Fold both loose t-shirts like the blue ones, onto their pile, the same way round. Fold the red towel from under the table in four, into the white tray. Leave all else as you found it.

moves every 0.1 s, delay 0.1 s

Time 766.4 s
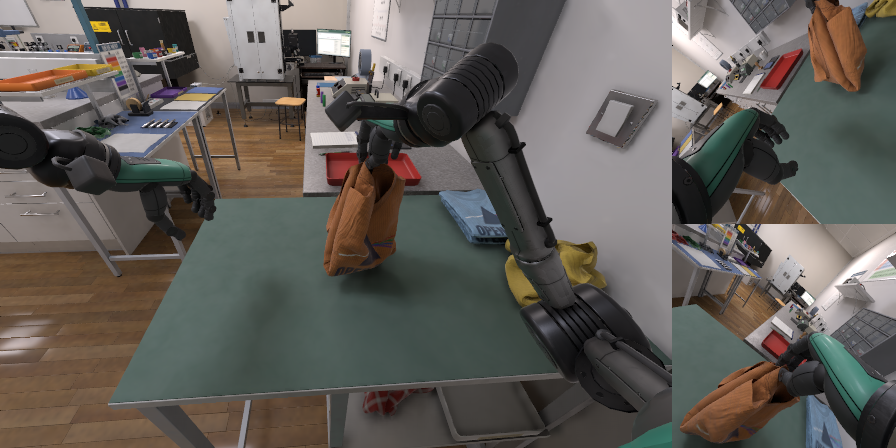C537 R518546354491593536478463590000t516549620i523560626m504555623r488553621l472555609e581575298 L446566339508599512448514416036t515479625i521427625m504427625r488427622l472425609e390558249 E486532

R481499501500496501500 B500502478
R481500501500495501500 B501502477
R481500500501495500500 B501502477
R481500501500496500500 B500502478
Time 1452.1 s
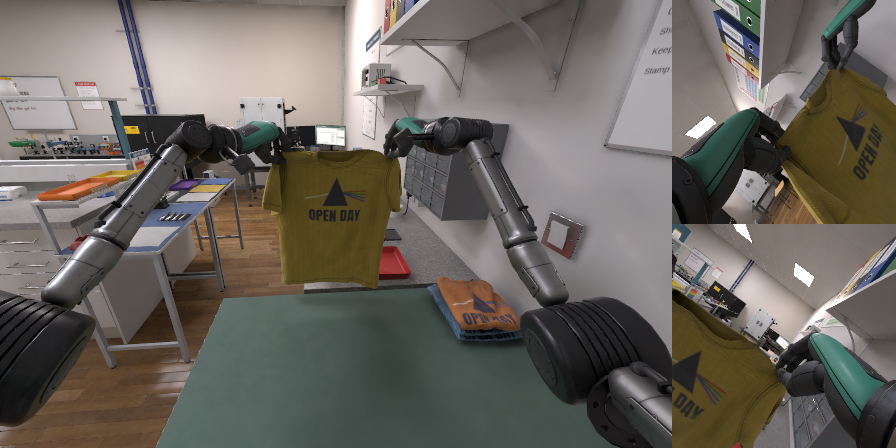C523 R537524418476571567477429567000t516548621i522559625m504556624r488554622l473556609e571558304 L471526411526566571446571454000t515454621i521442625m504445624r488448621l472446610e430549294 E495522

hold
R501500501
L499500500
L499500500
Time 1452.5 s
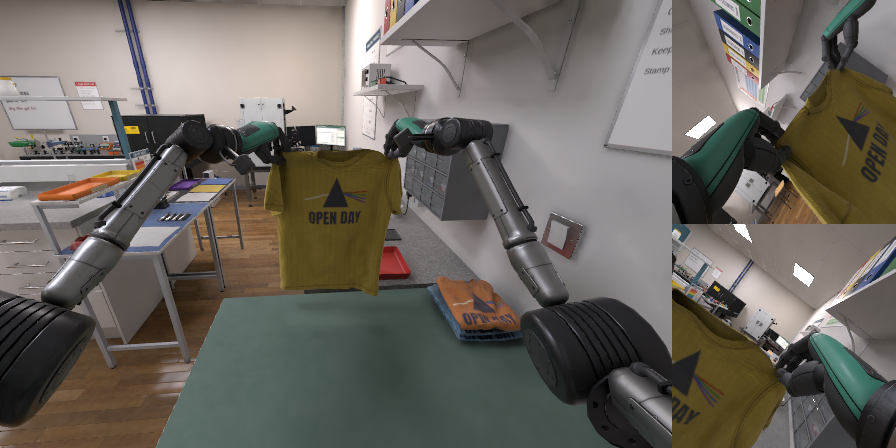C523 R537524418477571567477429567000t516548621i522559625m504556624r488554622l473556609e571558304 L471526411526566571446571454000t515454621i521442625m504445624r488448621l472446610e430549294 E495522

hold
hold
R500500500
hold
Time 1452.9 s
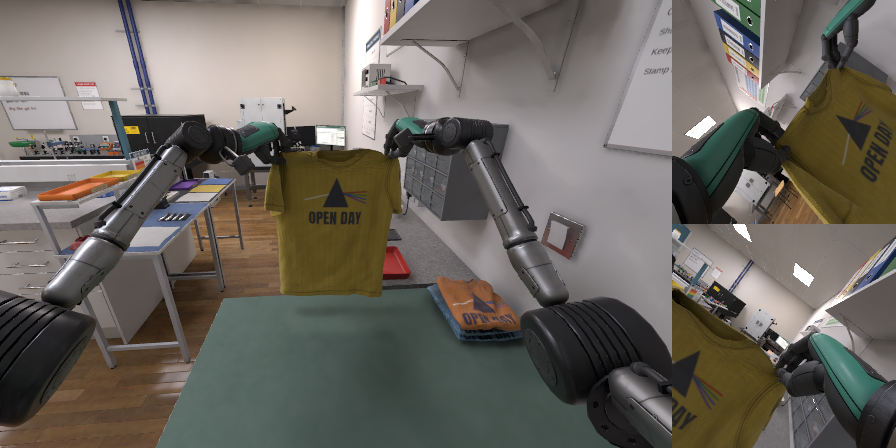C523 R537524418477571567477429567000t516548621i522559625m504556624r488554622l473556609e571558304 L471526411526566571446571454000t515454621i521442625m504445624r488448621l472446610e430549294 E495522

E503510
E507525
E509535
E507529
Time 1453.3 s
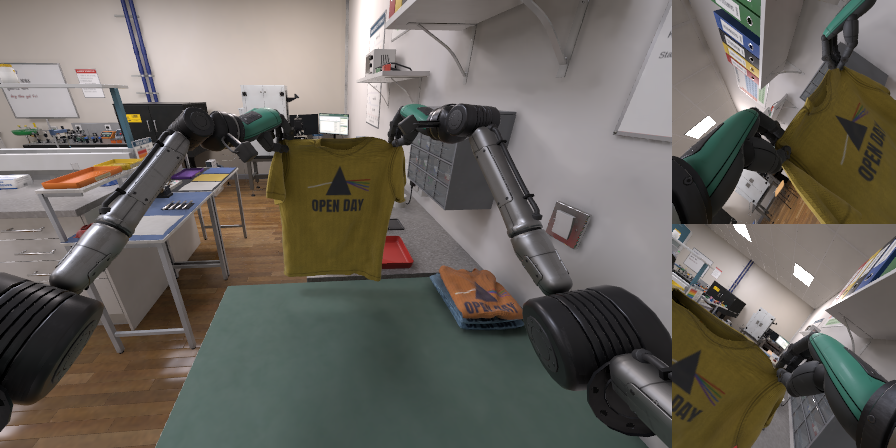C527 R540523418478571567478429567000t516548621i522559625m504556624r488554622l473556609e572556304 L474525412527566570446571455000t515454621i521442625m504445624r488448621l472446610e431548296 E496525

hold
hold
hold
hold
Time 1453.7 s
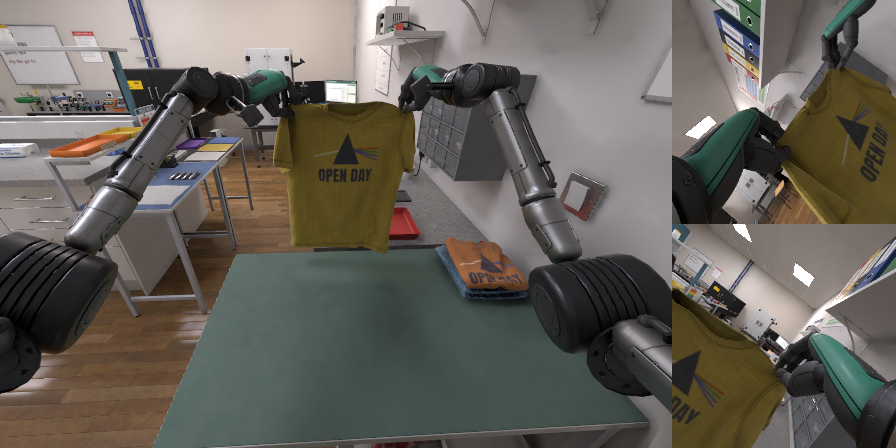C531 R544521417479571567479429568000t516548621i522559625m504556624r488554622l473556609e573554303 L477523413529566570445571456000t515454621i521442625m504445624r488448621l472446610e433546298 E497530

hold
hold
hold
hold
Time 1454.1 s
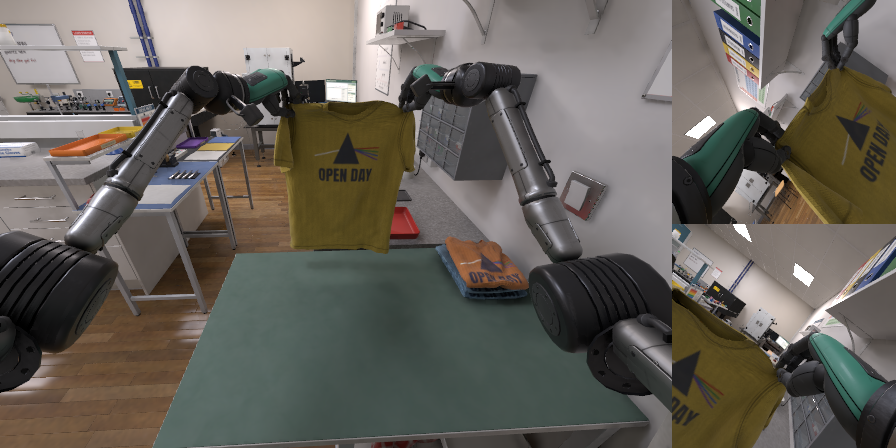C531 R544521417479571567479429568000t516548621i522559625m504556624r488554622l473556609e574554303 L477523413529566570445571456000t515454621i521442625m504445624r488448621l472446610e433546298 E497530

hold
hold
hold
hold
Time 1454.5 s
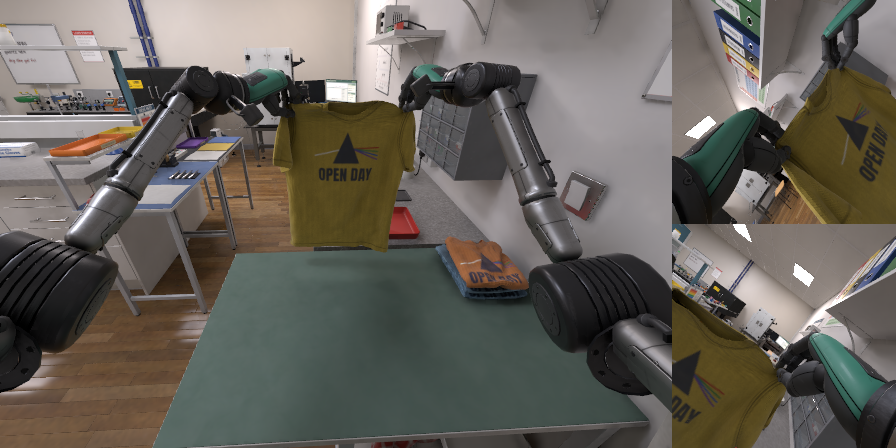C531 R544521417479571567479429568000t516548621i522559625m504556624r488554622l473556609e574554303 L477523413529566570445571456000t515454621i521442625m504445624r488448621l472446610e433546298 E497530

hold
hold
hold
hold
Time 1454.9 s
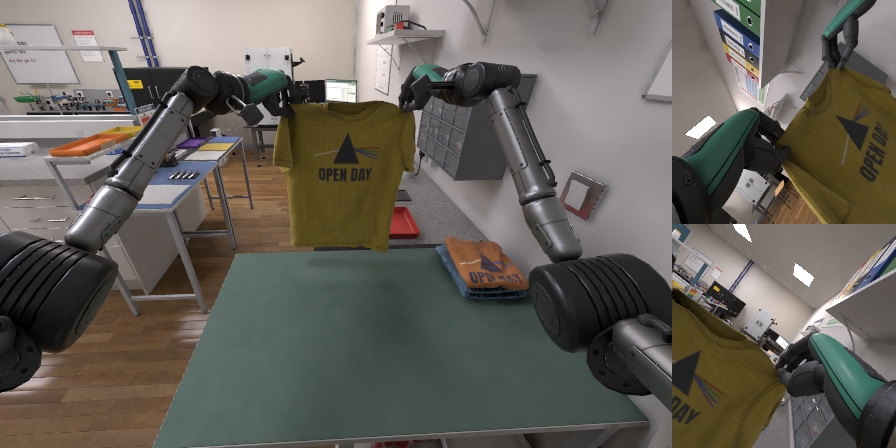C531 R544521417479571567479429568000t516548621i522559625m504556624r488554622l473556609e574554303 L477523413529566570445571456000t515454621i521442625m504445624r488448621l472446610e433546298 E497530

hold
hold
hold
R504508500 L504508500500500501500
R507516501 L509517501
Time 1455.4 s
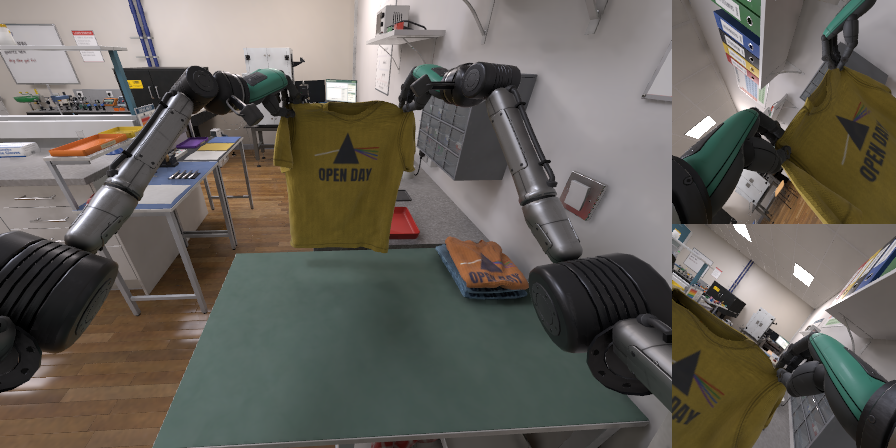C531 R544521417479571568479429568000t516548621i522559625m504556624r488554622l473556609e574554303 L477524413529566570445571456000t515454621i521442625m504445624r488448621l472446610e433546298 E497530

R509520502 L511521503m500506498
R508520502 L510519503
R504518500 L505518500
R498515498 L499515497
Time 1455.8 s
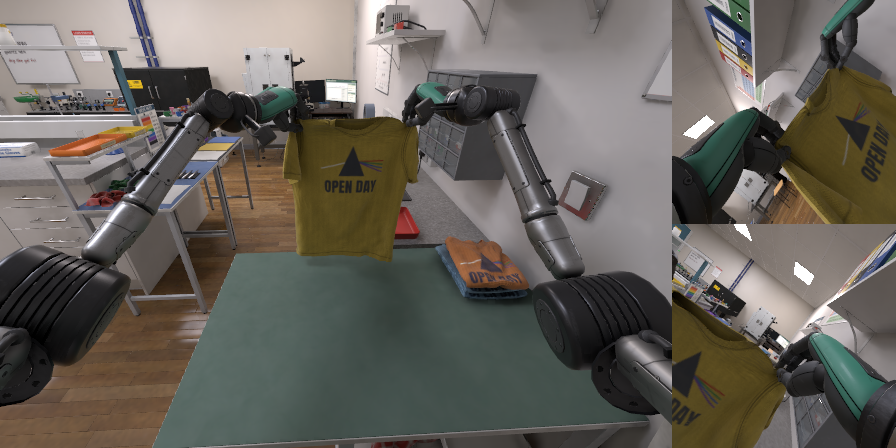C531 R547530418479571567479429568000t516548621i522559625m504556624r488554622l473556609e575559301 L482533415528566570444570456000t515454621i521443625m504445624r488448621l472446610e434550297 E497530

R495515497 L495515496r500501500
R495514496 L495514496
R497513491 L497513491
R498510486 L498511486
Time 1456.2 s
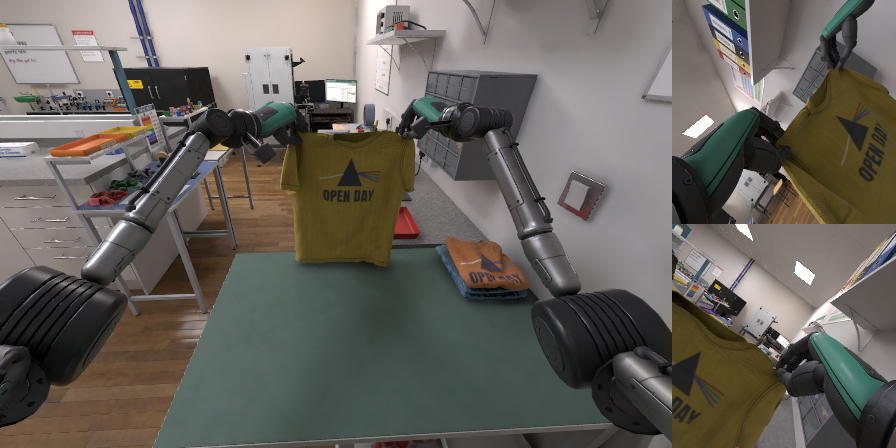C531 R546537416479571568479429568000t516548621i522559625m504556624r488554622l473556609e577566298 L480540412528566570444570456000t515454621i521443625m504445624r488449621l472446610e431557295 E497530

R498510483 L498510483
R498509483 L497509483
R497509483 L497509483
R497509484 L497509484
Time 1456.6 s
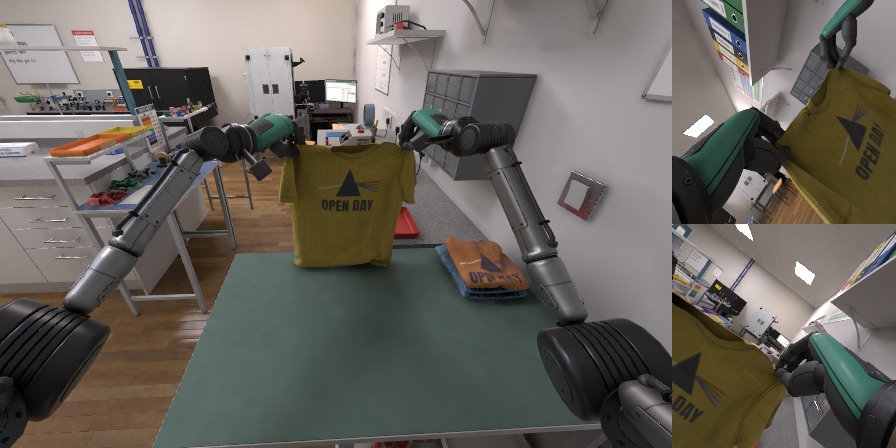C531 R545541410479571568479429567000t516548621i522559625m504556624r488554622l473556609e578572295 L479544406528566570444570456000t515454621i521443625m504445624r488449621l472446610e427563292 E497530

R497510484 L497510484
R498510484 L497510484
R499511484 L498511484
R499512484 L499512484
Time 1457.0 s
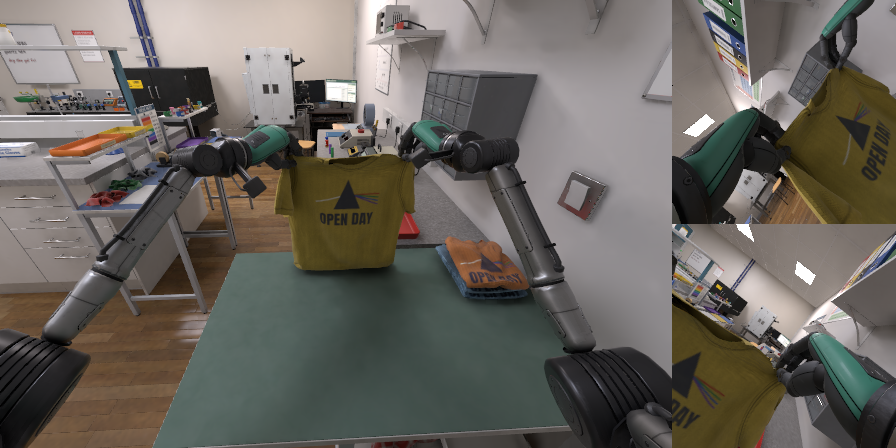C531 R544546403479571568479429567000t516548621i522559625m504556624r488554622l473556609e580578290 L478548399528566570444570456000t515454621i521443625m504445624r488449621l472446610e422569287 E497530

R499513484 L500512484
R499512484 L500512484
R500512484 L499513484
R500512484 L499513483
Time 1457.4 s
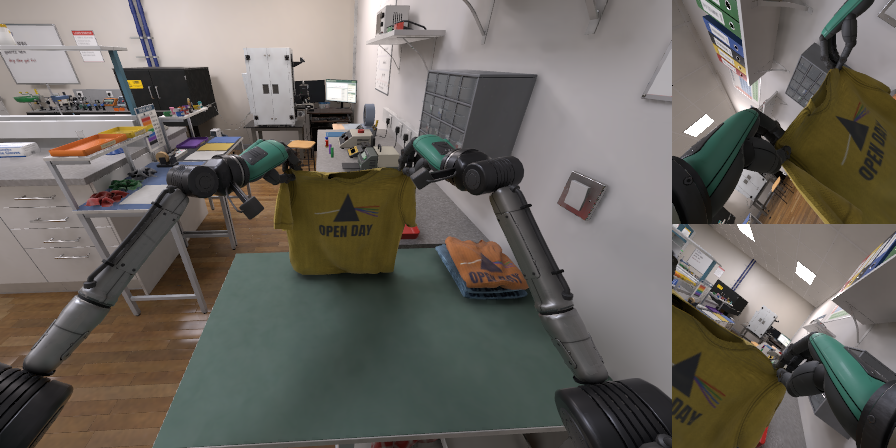C531 R543551396479571568479429567000t516548621i522559625m504556624r488554622l473556609e582585284 L478554392528566570444570456000t515454621i521443625m504445624r488449621l472446610e418575282 E497530

R499513484 L499512483
R499513484 L499512484
R500512484 L500512484
R500511485 L500511485
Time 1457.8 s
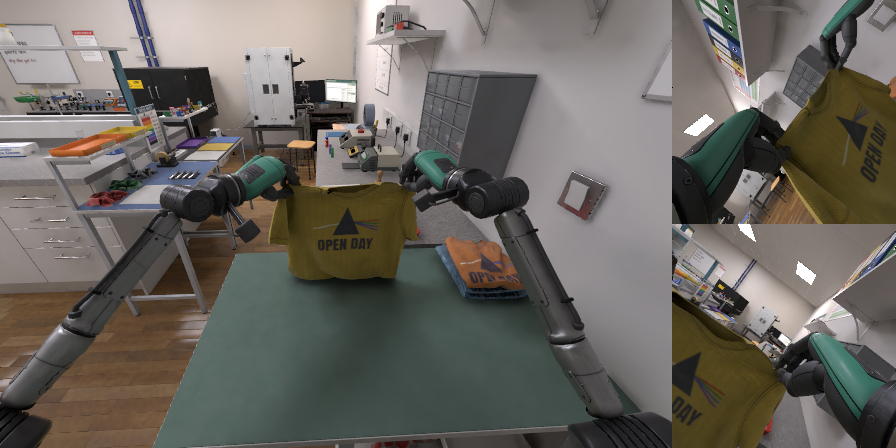C531 R543557389479571568479429568000t516548621i522559625m504556624r488554622l473556609e584590278 L478560385528566570444570456000t515454621i521443625m504445624r488449621l472446610e415580276 E497530

R500507491500499500500 L500507491
R500502497
hold
hold
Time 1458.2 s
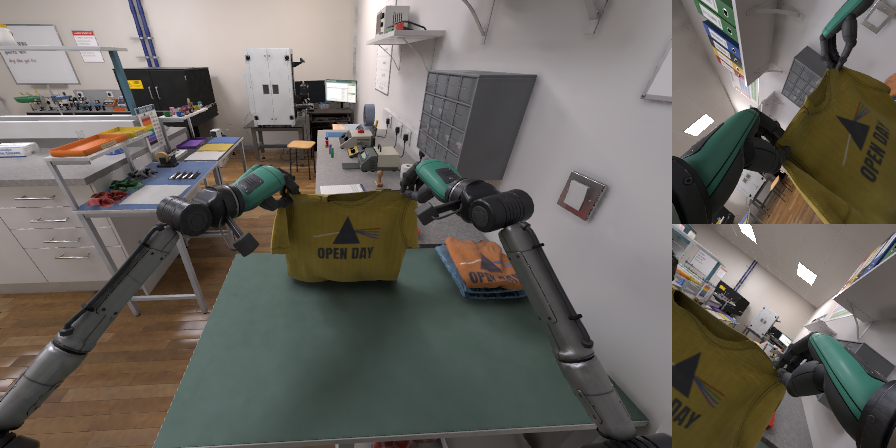C531 R543560386479571568479429567000t516548621i522559625m504556624r488554622l473556609e585593274 L478562382528566570444570456000t515454621i521443625m504445624r488449621l472446610e413583272 E497530

hold
hold
hold
hold
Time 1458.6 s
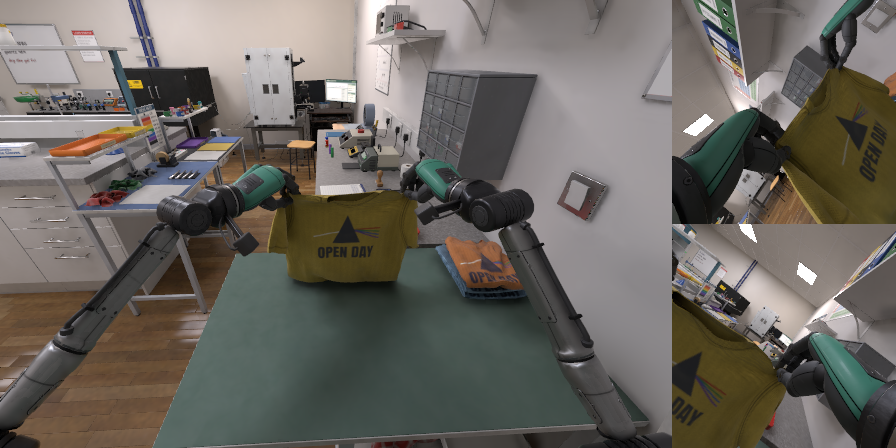C531 R543560386479571567479429567000t516548621i522559625m504556624r488554622l473556609e585593274 L478562382528566570444570456000t515454621i521443625m504445624r488449621l472446610e413583272 E497530

hold
hold
hold
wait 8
R500506493 L499506493
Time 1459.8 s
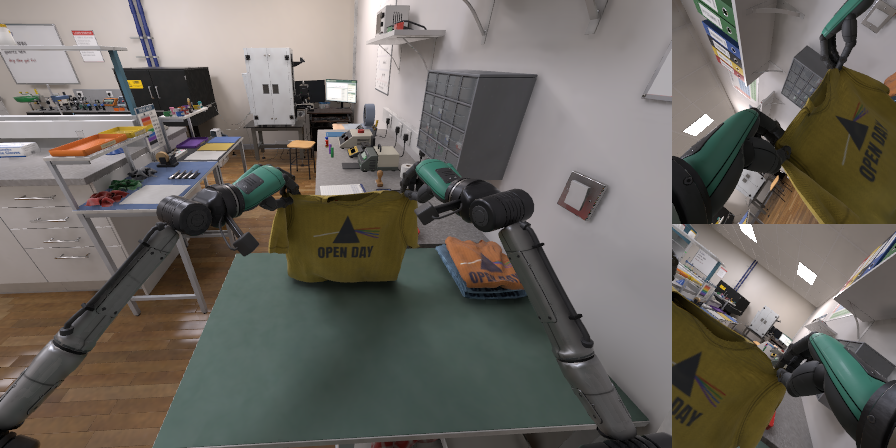C531 R543560386479571567479429567000t516548621i522559625m504556624r488554622l473556609e585593274 L478562382528566570444570456000t515454621i521443625m504445624r488449621l472446610e413583272 E497530

R500512486 L499512486
R500514483 L500514483
R500514483 L501513483
R500514484 L500514484
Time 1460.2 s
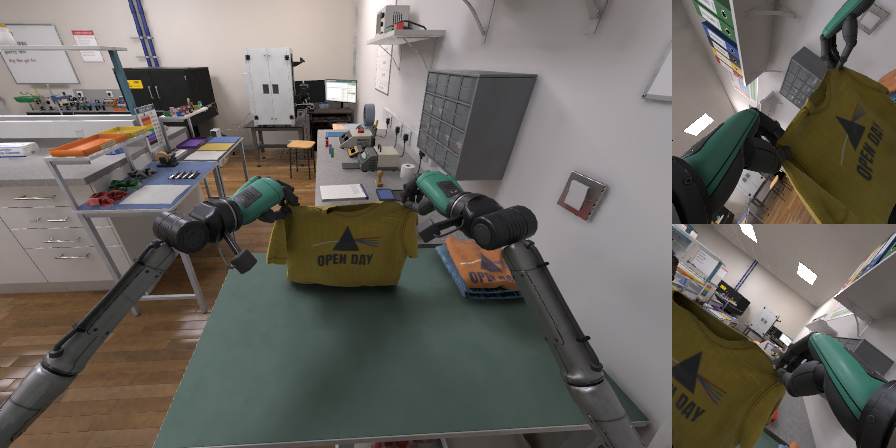C531 R543566379479570568479429567000t516548621i522559625m504556624r488554622l473556609e587597267 L478568376528566570444570456000t515454621i521443625m504445624r488449621l472446610e411587266 E497530

R500515485 L499514485
R500515485 L499514485
R499514485 L500514485
R500514484 L500514484
